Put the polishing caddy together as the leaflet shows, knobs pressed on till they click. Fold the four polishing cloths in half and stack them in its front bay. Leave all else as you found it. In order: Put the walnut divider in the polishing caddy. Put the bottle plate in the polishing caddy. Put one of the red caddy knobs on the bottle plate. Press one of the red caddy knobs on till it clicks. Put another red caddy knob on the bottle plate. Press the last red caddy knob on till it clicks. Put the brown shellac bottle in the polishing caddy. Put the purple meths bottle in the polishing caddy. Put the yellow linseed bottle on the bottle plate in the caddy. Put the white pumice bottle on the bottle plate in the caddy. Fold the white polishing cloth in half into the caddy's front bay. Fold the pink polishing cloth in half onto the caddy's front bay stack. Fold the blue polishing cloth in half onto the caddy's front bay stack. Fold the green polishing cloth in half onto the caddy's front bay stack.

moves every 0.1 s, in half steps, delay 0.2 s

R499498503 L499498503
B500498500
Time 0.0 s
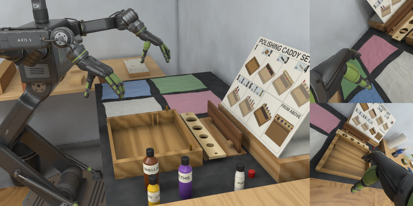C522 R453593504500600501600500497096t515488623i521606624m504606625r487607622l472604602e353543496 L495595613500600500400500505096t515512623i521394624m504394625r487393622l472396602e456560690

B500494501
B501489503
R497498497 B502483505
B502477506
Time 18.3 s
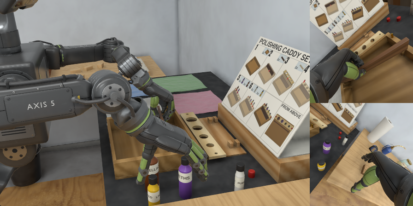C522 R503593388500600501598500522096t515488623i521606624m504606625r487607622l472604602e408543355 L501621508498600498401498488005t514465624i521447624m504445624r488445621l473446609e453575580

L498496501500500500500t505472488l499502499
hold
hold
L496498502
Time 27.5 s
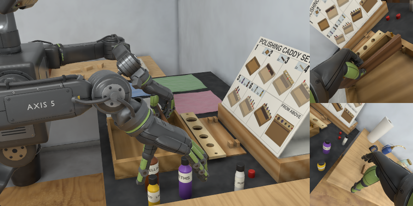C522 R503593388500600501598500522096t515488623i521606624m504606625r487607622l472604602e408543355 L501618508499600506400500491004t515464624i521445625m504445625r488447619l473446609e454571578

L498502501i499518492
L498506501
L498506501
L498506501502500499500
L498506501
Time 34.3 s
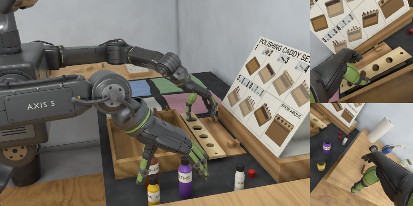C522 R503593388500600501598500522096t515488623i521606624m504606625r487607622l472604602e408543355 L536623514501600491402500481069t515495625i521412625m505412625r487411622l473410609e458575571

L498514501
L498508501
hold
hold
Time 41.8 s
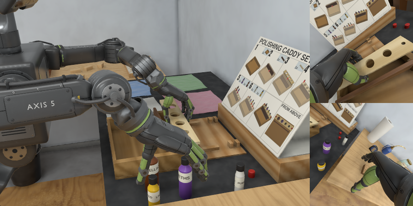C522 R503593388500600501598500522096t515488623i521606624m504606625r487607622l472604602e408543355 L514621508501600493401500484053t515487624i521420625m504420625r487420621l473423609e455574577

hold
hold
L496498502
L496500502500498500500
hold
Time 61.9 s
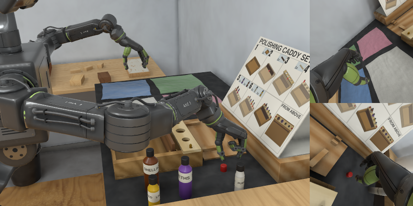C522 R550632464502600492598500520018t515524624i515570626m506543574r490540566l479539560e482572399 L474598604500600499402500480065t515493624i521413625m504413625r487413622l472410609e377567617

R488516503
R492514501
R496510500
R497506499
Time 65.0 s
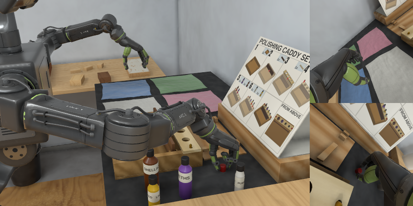C522 R546641465501600493598500520006t515530624i516560625m506543573r490540565l478539559e481576399 L474598604500600500402500480065t515493624i521413625m504413625r487413622l472410609e377567617

Rt502521493i503481493m500500497r500500497l501501497
Rm500500497r500500497
Rm500500497r500500497l500500498
Ri504480492m500500497r500500497l500500498
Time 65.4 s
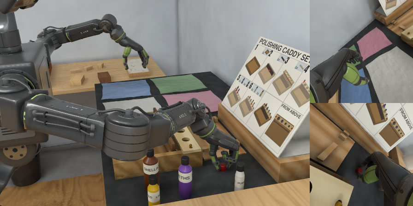C522 R546641465501600493598500520005t515531624i516560625m507543569r490540561l479540556e481576399 L474598604500600500402500480065t515493624i521413625m504413625r487413622l472410609e377567617

hold
R499494498m500500497r500501498l500501498
R499490498
R499482498
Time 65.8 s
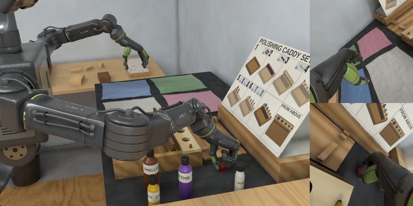C522 R546641465501600493598500520005t515532624i519560626m507543566r490540558l479540553e481576399 L474598604500600500402500480065t515493624i521413625m504413625r487413622l472410609e377567617

R497476499t504520493m500501498r500501498l500501498
R497466499
R499460498
R499452498t504520493m500501499r499502499
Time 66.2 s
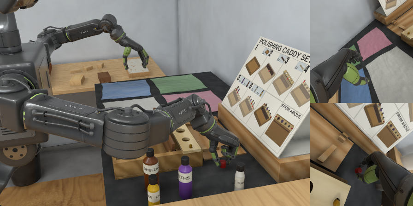C522 R546636465501600493598500520005t515532624i519560626m507544563r490541556l478542551e481574398 L474598604500600500402500480065t515493624i521413625m504413625r487413622l472410609e377567617

R497446499
R492442508e503470501
R486442519502498499500e502466506
R479448533500496500500e507474517
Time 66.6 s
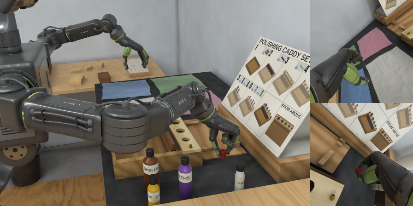C522 R545626466502600493598500520006t515532624i519560626m507545563r490543555l478542551e481569398 L474598604500600500402500480065t515493624i521413625m504413625r487413622l472410609e377567617

R473462544500496500500t505520493
R470472552501496502500
R466478554500494500500
R466482554500494500500
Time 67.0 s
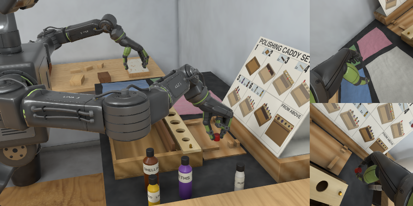C522 R540617475502600493597500523006t517532624i519560626m507545563r490543555l478542551e483565402 L474598604500600500402500480065t515493624i521413625m504413625r487413622l472410609e377567617

R467482555500496500500
R467482555500496500500e511484541
R467484555500494500500
R467484555
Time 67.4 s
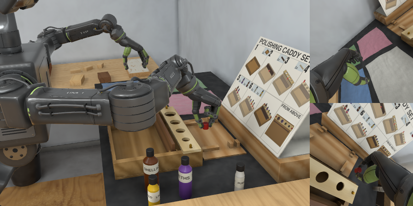C522 R533614487502600493596500526006t518532624i519560626m507545563r490543555l478542551e485563410 L474598604500600500402500480065t515493624i521413625m504413625r487413622l472410609e377567617

R468486557503496501500
R470488556502494499500
R470490556500494500500
R471492558500494500500
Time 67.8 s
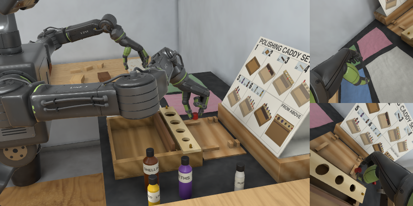C522 R527611500502600493595500530006t518532624i519560626m507545563r490543555l478542551e487562419 L474598604500600500402500480065t515493624i521413625m504413625r487413622l472410609e377568617

R471494560500494500500e504492555
R473496559500494500500e502494556
R473498559502494499500e500496556
R473502559502494499500
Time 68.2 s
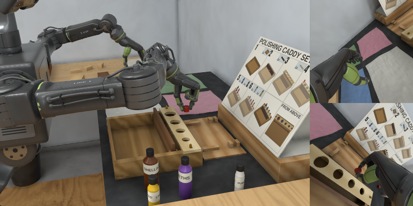C522 R521610513502600493594500534006t518532624i519560626m507545563r490543555l478542551e488560430 L474598604500600500402500480065t515493624i521413625m504413625r487413622l472410609e377567617

R473498559500494500500
R473498559500494500500
R473500559502494499500
R475500559502494499500
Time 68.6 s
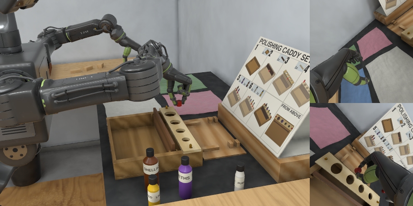C522 R515610526503600493592500538006t518532624i519560626m507545563r490543555l478542551e487561442 L474598604500600500402500480065t515493624i521413625m504413625r487413622l472410609e377567617

R474500557500494500500
R475498554500494500500e485498556
R477498549e484494548
R481500541502496499500
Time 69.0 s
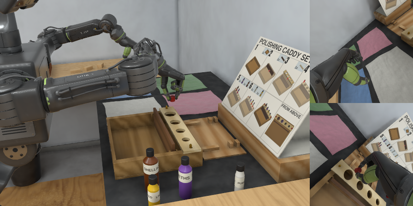C522 R510611539503600493591500542006t518532624i519560626m507545563r490543555l478542551e485561454 L474598604500600500402500480065t515493624i521413625m504413625r487413622l472410609e377567617

R483506536
R486514528500498500500
R491520519500498500500t504520493
R494522511
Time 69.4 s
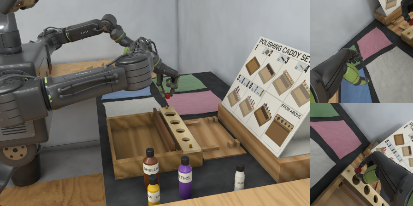C522 R506613548503600494590500544006t518532624i519560626m507545563r490543555l478542551e482562461 L474598604500600500402500480065t515493624i521413625m504413625r487413622l472410609e378567617

R495520504
R498516501
R497510499
R497504499
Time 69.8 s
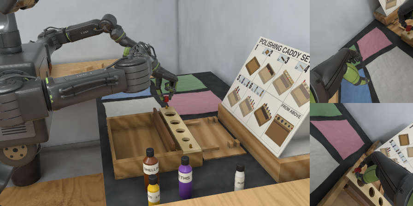C522 R506617550503600494589500545006t520532624i519560626m507545563r490543555l478542551e481565463 L474598604500600500402500480065t515493624i521413625m504413625r487413622l472410609e378567617

hold
hold
hold
R498498496t500520493
R500500496501500502500
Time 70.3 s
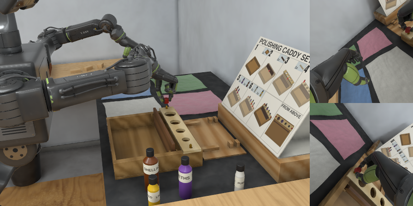C522 R506618550503600494589500545006t520532624i519560626m507545563r490543555l478542551e481565464 L474598604500600500402500480065t515493624i521413625m504413625r487413622l472410609e378567617

R501502493499500503500
R501502493499500503500
R501502493500500504500
R499502494
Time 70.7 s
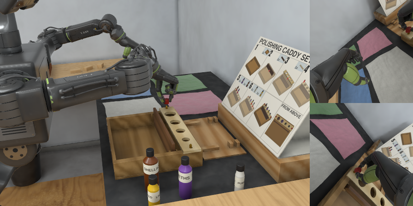C522 R506619549502600493589502545006t519532624i519560626m507545563r490543555l478542551e481566463 L474598604500600500402500480065t515493624i521413625m504413625r487413622l472410609e378567617

R499504494499500503500
R498504494
R498502496501500502500
R498502496
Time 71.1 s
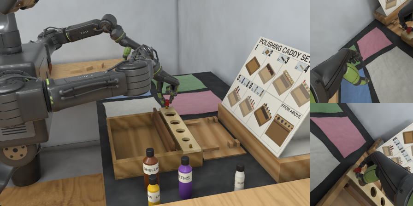C522 R506620548499600493589504545006t519532624i519560626m507545563r490543555l478542551e482567463 L474598604500600500402500480065t515493624i521413625m504413625r487413622l472410609e378567617

hold
R499498498
hold
hold
hold
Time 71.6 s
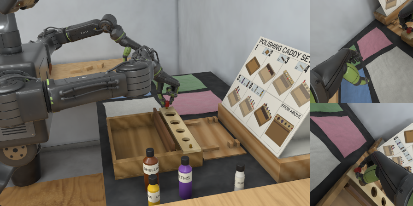C522 R506621548499600493589504545006t519532624i519560626m507545563r490543555l478542551e482567462 L474598604500600500402500480065t515493624i521413625m504413625r487413622l472410609e378567617

hold
R497498497
R497500497
hold
R499502498
R499502498
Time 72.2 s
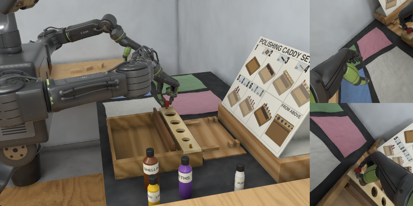C522 R506621548499600493589504545006t519532624i519560626m507545563r490543555l478542551e482567462 L474598604500600500402500480065t515493624i521413625m504413625r487413622l472410609e378567617

R497502499
R497502497
R498502496
R498502496
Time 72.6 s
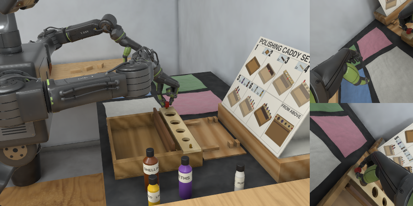C522 R506622549499600493589504545006t519532624i519560626m507545563r490543555l478542551e482568463 L474598604500600500402500480065t515493624i521413625m504413625r487413622l472410609e378567617

R498504496e498516505 Le500498500
R498504496e499518507
R498504496e498516505
R498502496
